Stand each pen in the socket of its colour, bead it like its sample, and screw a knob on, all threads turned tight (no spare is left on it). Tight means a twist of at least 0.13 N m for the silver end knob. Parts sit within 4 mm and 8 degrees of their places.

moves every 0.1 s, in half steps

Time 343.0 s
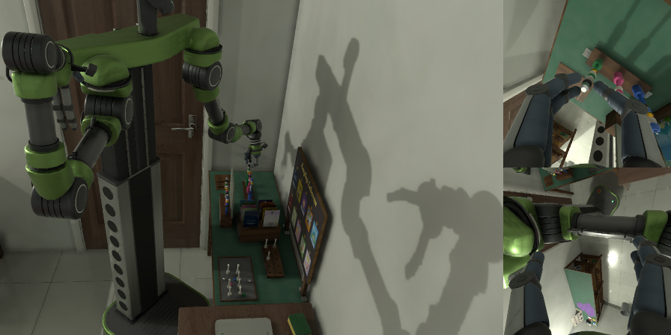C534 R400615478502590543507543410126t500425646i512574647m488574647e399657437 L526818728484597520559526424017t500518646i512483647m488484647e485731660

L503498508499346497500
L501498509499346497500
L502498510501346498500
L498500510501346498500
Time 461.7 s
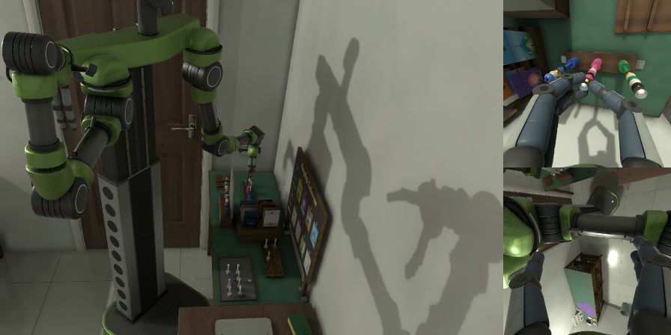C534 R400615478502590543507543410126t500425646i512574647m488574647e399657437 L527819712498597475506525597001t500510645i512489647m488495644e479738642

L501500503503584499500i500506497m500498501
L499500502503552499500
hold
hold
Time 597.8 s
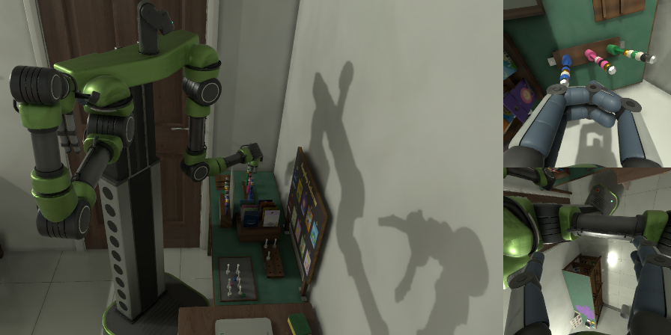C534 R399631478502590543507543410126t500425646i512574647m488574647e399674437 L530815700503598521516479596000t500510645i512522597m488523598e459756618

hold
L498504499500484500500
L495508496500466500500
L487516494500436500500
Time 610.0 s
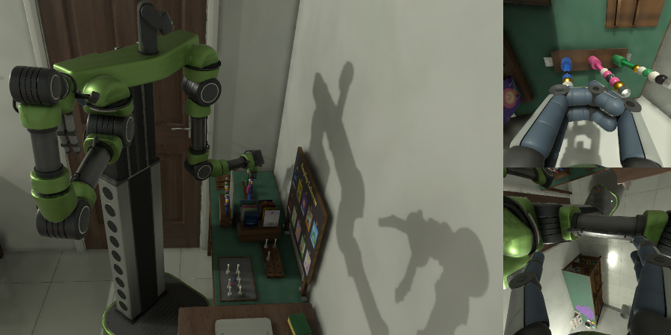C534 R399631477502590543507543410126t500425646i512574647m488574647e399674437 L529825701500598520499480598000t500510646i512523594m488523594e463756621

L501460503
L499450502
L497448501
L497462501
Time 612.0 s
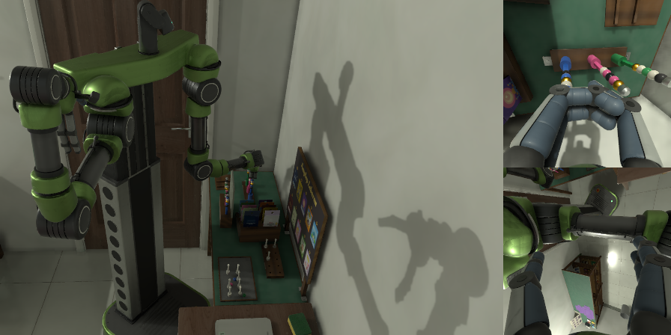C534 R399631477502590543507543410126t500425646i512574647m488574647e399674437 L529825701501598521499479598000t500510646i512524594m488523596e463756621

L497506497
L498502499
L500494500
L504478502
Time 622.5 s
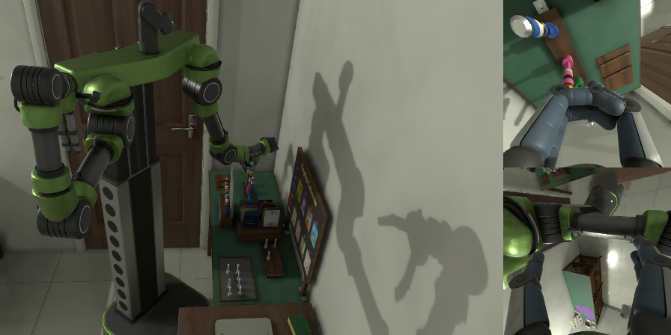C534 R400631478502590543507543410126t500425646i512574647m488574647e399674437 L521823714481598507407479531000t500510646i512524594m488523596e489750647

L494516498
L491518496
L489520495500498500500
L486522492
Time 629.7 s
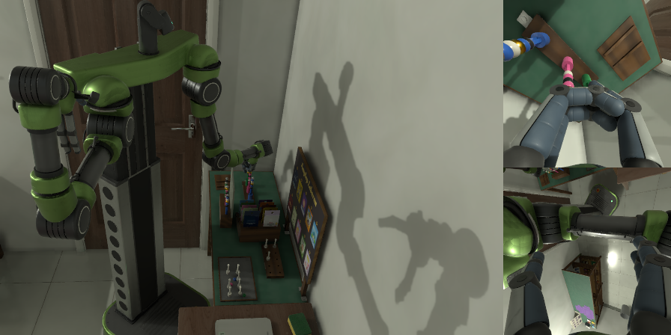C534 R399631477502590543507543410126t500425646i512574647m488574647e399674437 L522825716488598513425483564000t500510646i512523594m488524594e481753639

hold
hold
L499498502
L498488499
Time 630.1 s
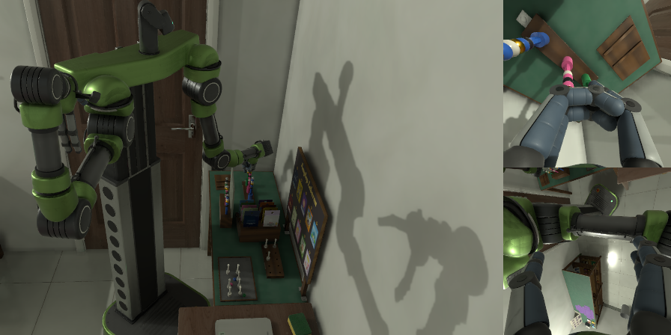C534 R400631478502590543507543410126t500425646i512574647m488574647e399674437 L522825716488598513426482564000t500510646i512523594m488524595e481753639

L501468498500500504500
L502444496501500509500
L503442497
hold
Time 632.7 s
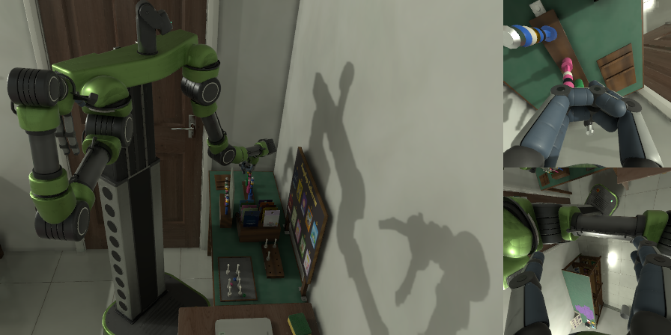C534 R399631477502590543507543410126t500425646i512574647m488574647e400674437 L520825713483598508409481536000t500511646i512525592m488525594e488750645

L492542499498514506500
L493542501499530508500
L493542506499548508500
L497542507501562509500
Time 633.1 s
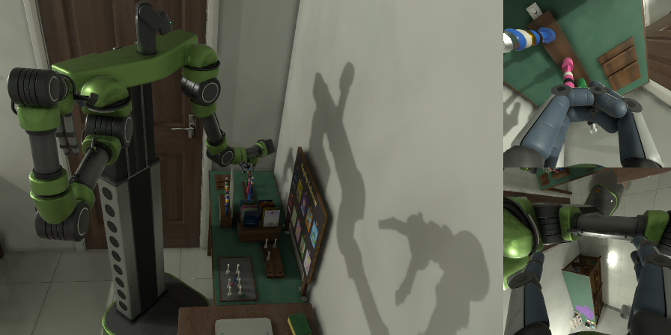C534 R399631477502590543507543410126t500425646i512574647m488574647e400674437 L521825714485598510414482547000t500511646i512525592m488525593e486751643

L498542510501570509500
L501542509503574508500
L503542508503574508500
L504542506503576508500
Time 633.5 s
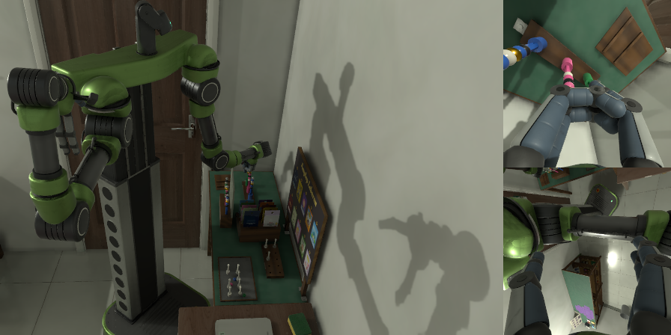C534 R399631477502590543507543410126t500425646i512574647m488574647e400674437 L522825716490598515437482576000t500512646i512524592m488526592e480754637

L506542507503576508500
L506542507503576508500
L507542505504574506500
L507542503504574506500
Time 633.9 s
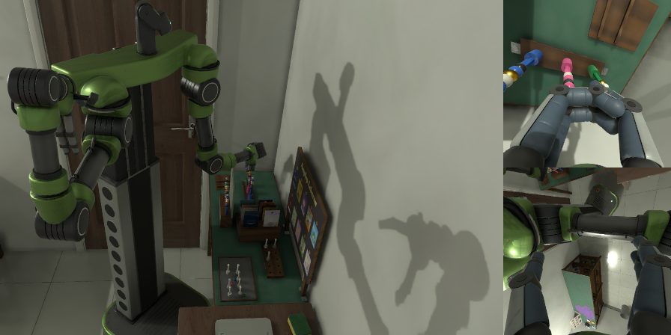C534 R399631477502590543507543410126t500425646i512574647m488574647e400674437 L524825718496598518472481594000t500512646i512523593m488526591e474755632

L509542499505574504500
L507542499505574504500
L508542497506574502500
L505542498506566502500
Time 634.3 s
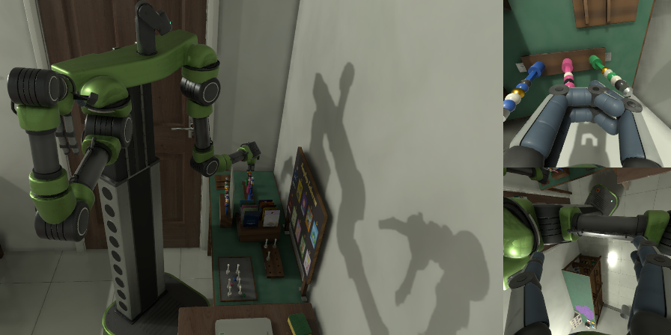C534 R399631477502590543507543410126t500425646i512574647m488574647e400674437 L527825718503598518511481598000t500512646i512523593m488526591e469756628

L503542497506552502500
L497540501506528502500
L489536504506502502500
L485530504504480502500
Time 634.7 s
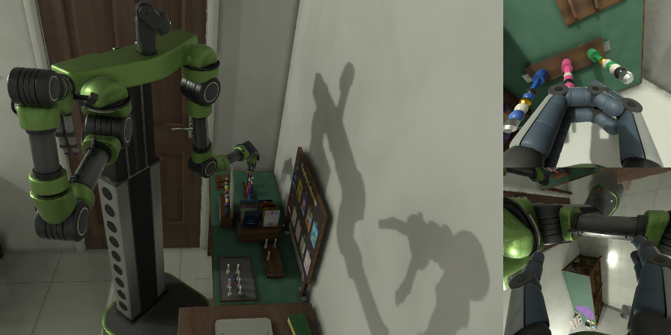C534 R399631477502590543507543410126t500425646i512574647m488574647e400674437 L529825718507598518530480593000t500512646i512523593m488526591e468756627

L485524504504468502500
L485518504504462502500
L487510505504460500500
L489508504504468500500
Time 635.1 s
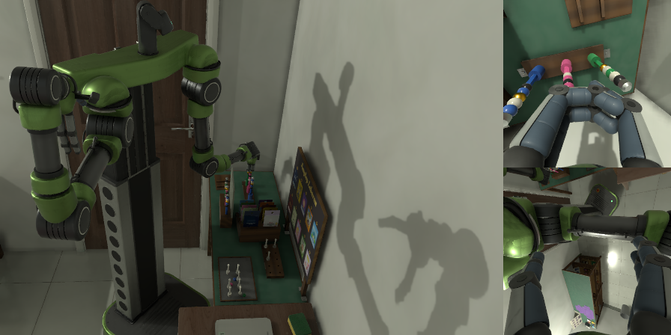C534 R399631477502590543507543410126t500425646i512574647m488574647e400674437 L527825719503598519513480597000t500511646i512523594m488525592e469756628

L495508502
L499508497
L502508494
L504504495
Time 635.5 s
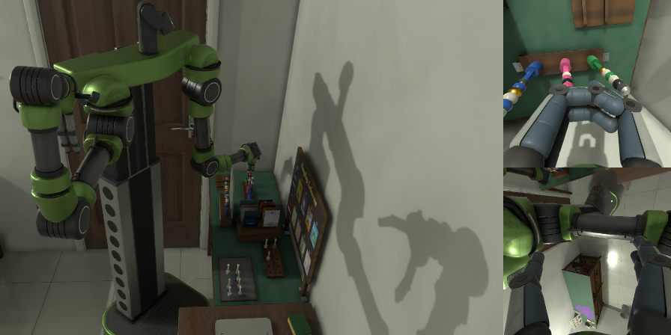C534 R399631477502590543507543410126t500425646i512574647m488574647e399674437 L527825719501598521504479598000t500511646i512523594m488524593e469756628

L505498498
L504486502
L501468503
L499454502
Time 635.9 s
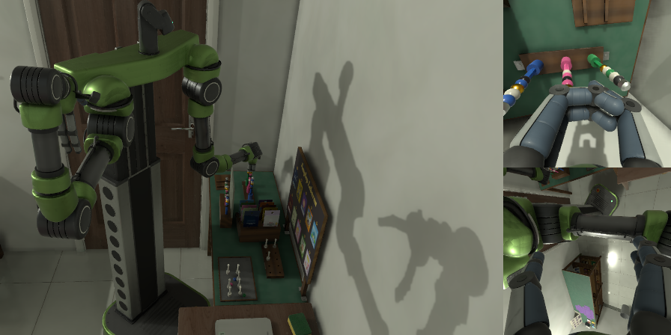C534 R400631478502590543507543410126t500425646i512574647m488574647e399674437 L528823718501598521504479598000t500510646i512523594m488523594e469756628

L497446501
L497454501
hold
hold
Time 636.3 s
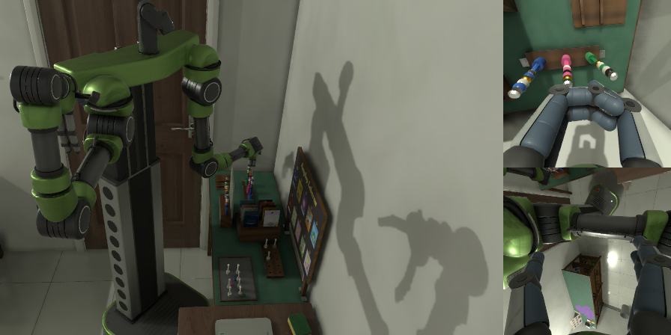C534 R399631478502590543507543410126t500425646i512574647m488574647e399674437 L528816718501598521504479598000t500510646i512523594m488523595e468756627

hold
hold
hold
L499500502500496500500
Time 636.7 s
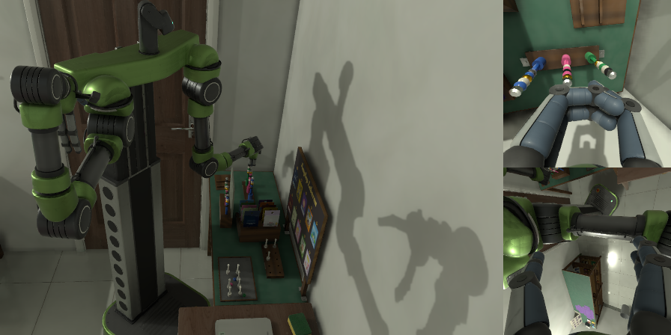C534 R399631478502590543507543410126t500425646i512574647m488574647e399674437 L528815718501598521504479598000t500510646i512523594m488523595e468756627

L497504503500484500500
L495508502498464499500
L487516501498434499500
L481520498498404499500
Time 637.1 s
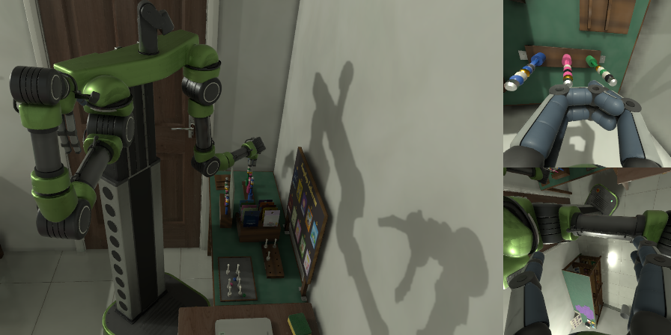C534 R399631478502590543507543410126t500425646i512574647m488574647e399674437 L526817718497598520483480596000t500510646i512523594m488523595e470756629

L476524494500384500500
L476524490499374502500
L478524486499372502500
L481522483499374502500
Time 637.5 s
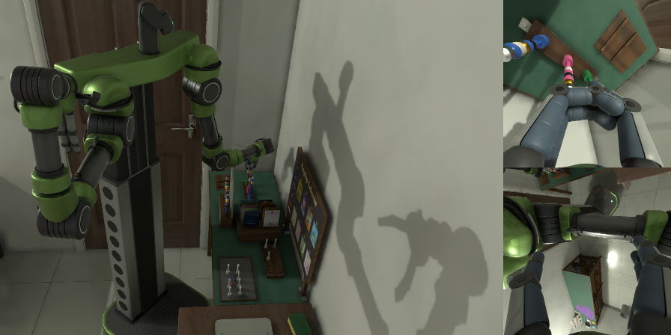C534 R400631478502590543507543410126t500425646i512574647m488574647e399674437 L523821716486598513427480565000t500510646i512523594m488523595e481754638

L486518483499394502500
L488514486499418502500
L493512491499450502500
L495514496
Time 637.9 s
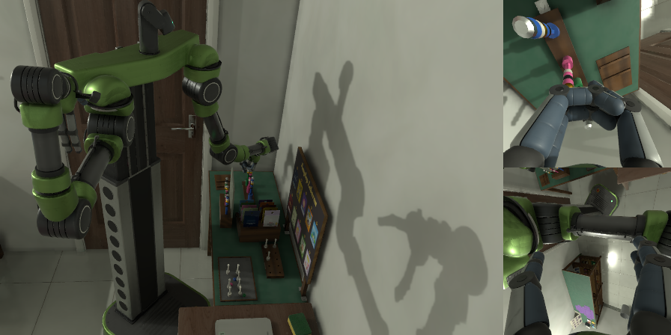C534 R400631478502590543507543410126t500425646i512574647m488574647e399674437 L521823713481598506406480528000t500510646i512523594m488523595e489750646

L494516498
L491518496
L488520493
L485522489
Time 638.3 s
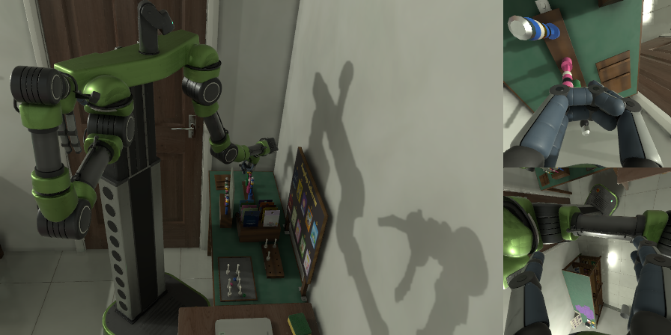C534 R399631478502590543507543410126t500425646i512574647m488574647e399674437 L520825713481598506406480526000t500510646i512524594m488524595e489749647

L483528488
L484534491
L485536494
L488538497498508504500
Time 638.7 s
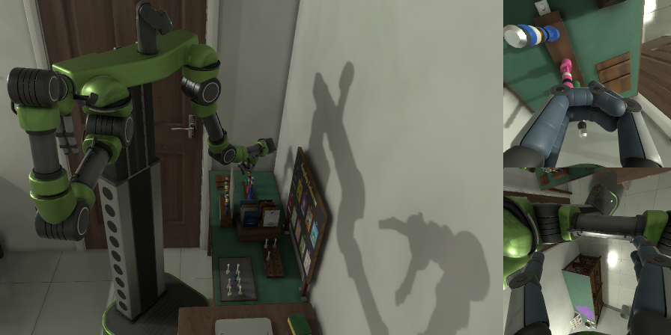C534 R399631477502590543507543410126t500425646i512574647m488574647e399674437 L519825712483598506405482526000t500510646i512524593m488524594e488750646

L492538508498546506500
L498538519499592506500
L504538526499628508500
L512538527501646509500
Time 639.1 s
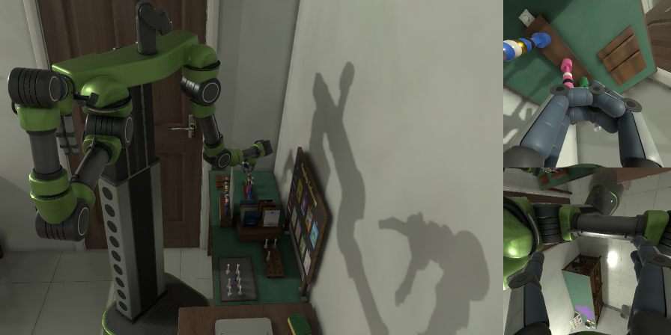C534 R399631477502590543507543410126t500425646i512574647m488574647e400674437 L521825715488599513426483565000t500511646i512524593m488525592e483753641

L518536523503652508500
L524536519506652507500
L525538513506642507500
L524538506507626505500
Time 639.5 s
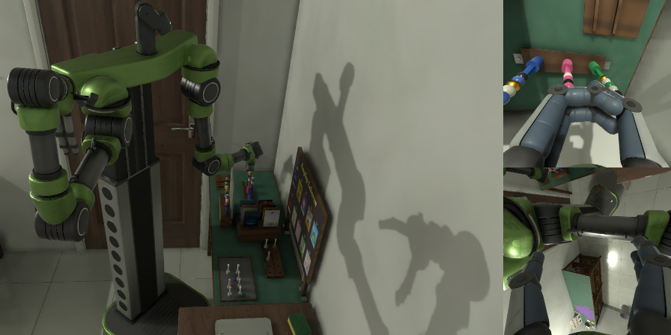C534 R399631477502590543507543410126t500425646i512574647m488574647e400674437 L525825718500598517494483598000t500511646i512522594m488526592e472756631

L521538502507608503500
L512538503508576501500
L504536502508542501500
L497536503506508501500
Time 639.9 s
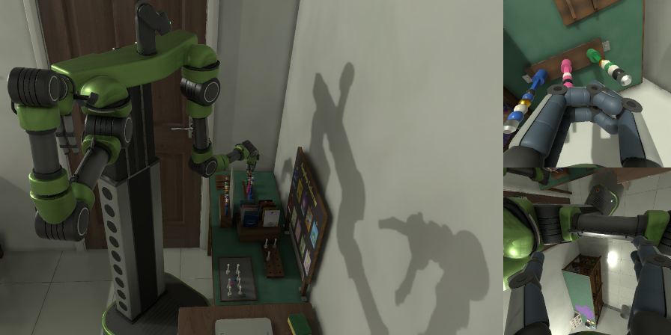C534 R399631477502590543507543410126t500425646i512574647m488574647e400674437 L529825719507598518532481593000t500512646i512522595m488526591e468756627

L490534502506484502500
L488528502504470502500
L488520503504462502500
L489514504504460500500
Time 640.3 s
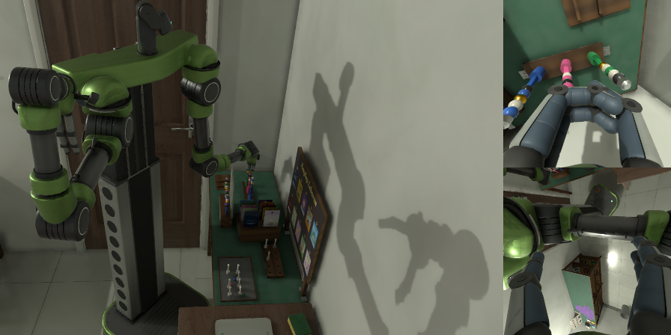C534 R399631477502590543507543410126t500425646i512574647m488574647e400674437 L528825719504598518518481597000t500511646i512523595m488525592e469756628

L489508504504462500500
L493506501504472500500
L497506497
L501506494
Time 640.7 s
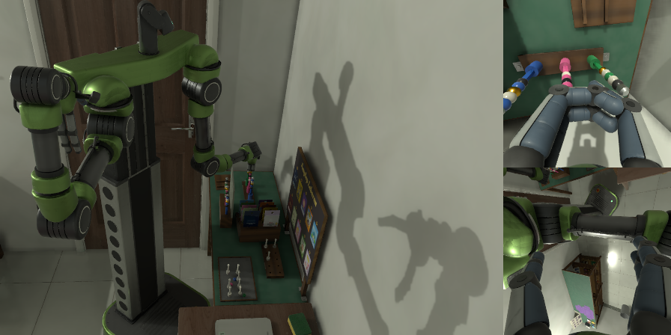C534 R399631478502590543507543410126t500425646i512574647m488574647e399674437 L527825719501598520504480598000t500510646i512523595m488524593e470756628

L502506490
L503500493
L503492497
L502478501
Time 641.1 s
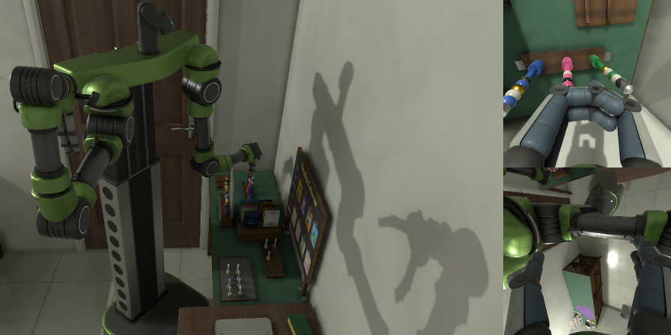C534 R399631477502590543507543410126t500425646i512574647m488574647e399674437 L528824718501598520503480598000t500510646i512523594m488523594e469756628

L501462503
L499450502
L497448501
L497460501
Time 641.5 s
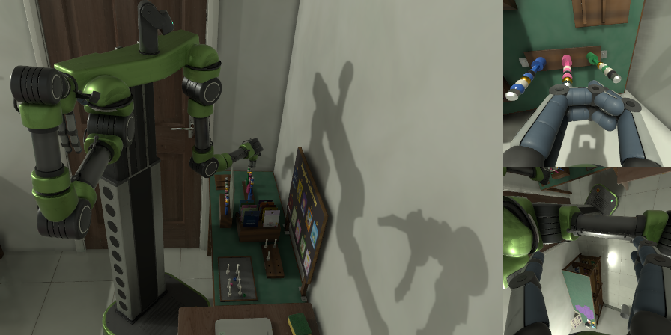C534 R399631478502590543507543410126t500425646i512574647m488574647e399674437 L528817718501598521504479598000t500510646i512523594m488523595e468756627

hold
L499492502
hold
hold
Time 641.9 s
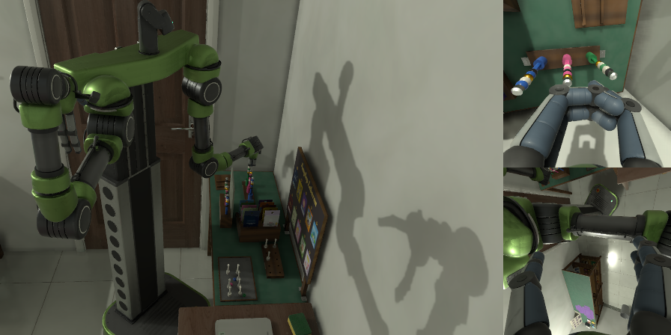C534 R399631478502590543507543410126t500425646i512574647m488574647e399674437 L528815718501598521504479598000t500510646i512523594m488523595e468756627

hold
L498500506500488500500
L493500510500474500500
L489500519500452500500
L485502524500434500500
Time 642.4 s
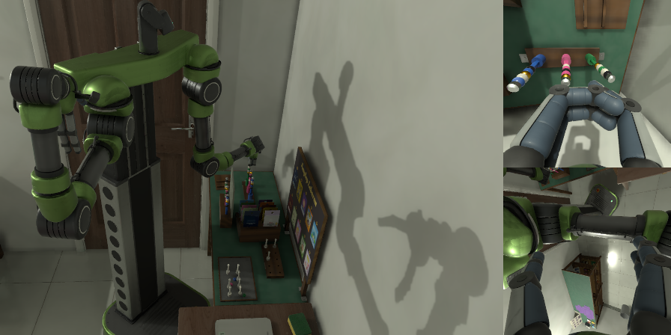C534 R399631478502590543507543410126t500425646i512574647m488574647e399674437 L527815719499598521493479598000t500510646i512523594m488523595e470756628

L483502530500420500500
L482502531500414500500
L482500531499410502500
L482500531499410502500
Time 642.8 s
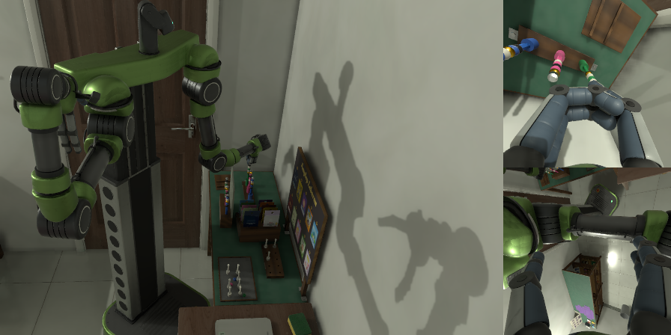C534 R399631478502590543507543410126t500425646i512574647m488574647e399674437 L524815723490598518451480585000t500510646i512523594m488523595e478754637

L480500531499410502500
L479500533500410500500
L479498533500412500500
L480498531500414500500
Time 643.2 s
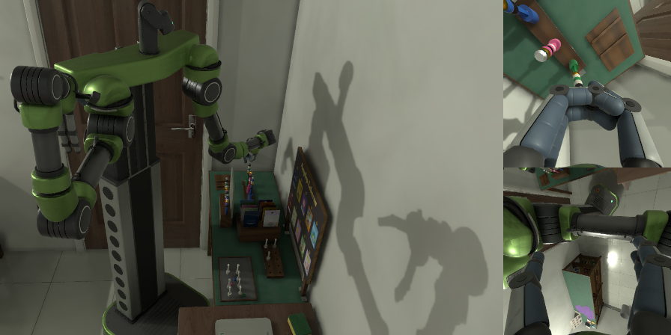C534 R399631478502590543507543410126t500425646i512574647m488574647e399674437 L521816728483598511417480552000t500510646i512523594m488523595e489749649

L482498527499426502500
L485498520499442502500
L490498513499464502500
hold
